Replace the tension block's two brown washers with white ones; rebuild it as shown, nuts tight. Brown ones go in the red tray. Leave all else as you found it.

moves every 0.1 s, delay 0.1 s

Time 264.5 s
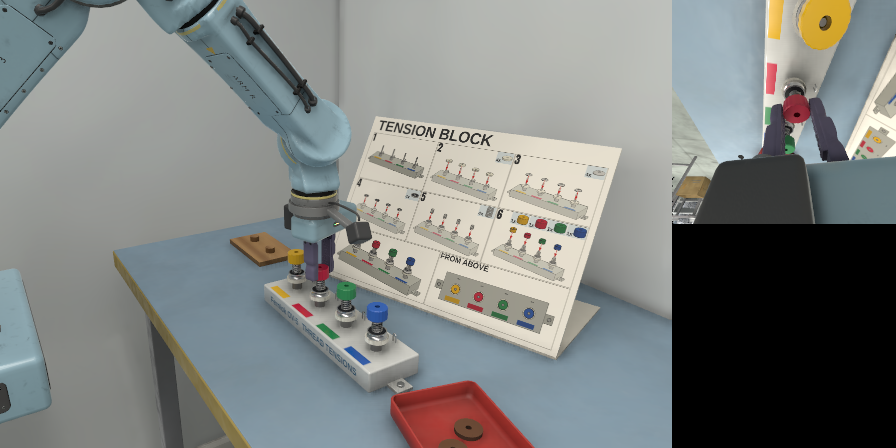C520 R495587436500600500566500575026e444483400

R497501505499556500500
R498501506499557500500
R500501506499557501500
R501501506499558501500
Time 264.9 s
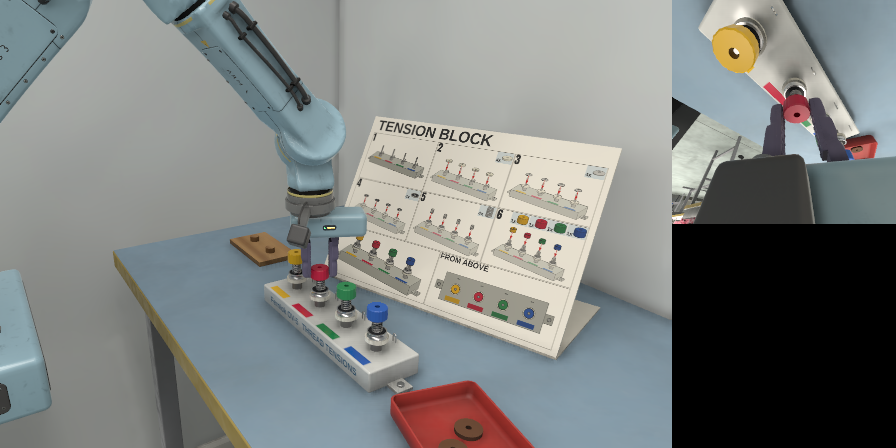C520 R494587438501600501600499501025e441481408

R503501506499559501500
R504501505499558501500
R505501504499558501500
R506501503499558501500
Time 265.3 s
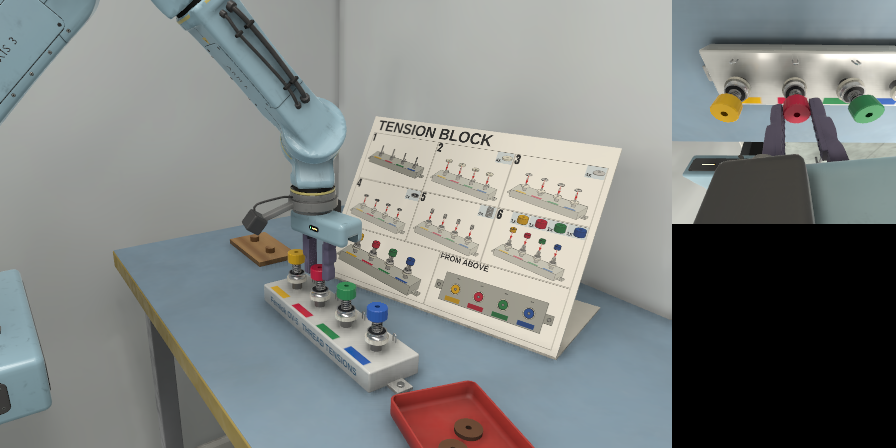C520 R495587441501600500564500423025e439480418

R506501502499559501500
R507501500499558501500
R507501499499558500500
R506501497499558500500
